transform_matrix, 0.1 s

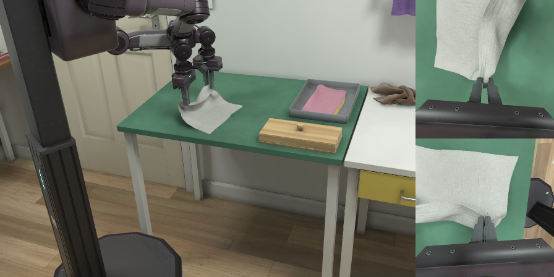R 434 71 79, 0 0 -100, -83 -56 0, 3. L 590 142 79, 0 0 -100, -53 85 0, 11. Base. Camera -412 -1409 862, 46 74 -49, 82 -56 -7
right matrix: 0.563 -0.827 -0.002 0.434 -0.827 -0.563 -0.003 0.071 0.001 0.003 -1.000 0.079; gripper: 0.003
left matrix: -0.848 -0.529 0.002 0.590 -0.529 0.848 -0.003 0.142 0.000 -0.004 -1.000 0.079; gripper: 0.011
base: 0.000 0.000 0.000

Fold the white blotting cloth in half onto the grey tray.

right matrix: 0.561 -0.828 -0.003 0.435 -0.828 -0.561 -0.003 0.070 0.001 0.004 -1.000 0.079; gripper: 0.000
left matrix: -0.849 -0.529 0.002 0.590 -0.529 0.849 -0.003 0.142 0.000 -0.003 -1.000 0.079; gripper: 0.005
base: -0.020 0.020 0.000
